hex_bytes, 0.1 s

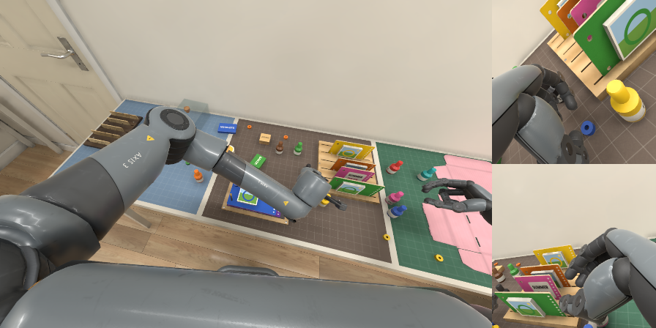R 519 481 221, -79 54 30, 30 -8 95, 21, tips 16 28 124, 25 66 124, 6 66 125, -13 40 67. L 219 607 298, -1 100 0, -40 -1 -91, 15, tips 17 -25 107, 26 -68 109, 6 -44 75, -13 -40 67. Base. Head 4 56. Camera 640, 0 83 56, 100 0 0

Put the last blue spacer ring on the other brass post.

800800800800800800C838008008008008008008008008008008008007FE800804800800800D68800800800800800800800800800800800800800800800800800
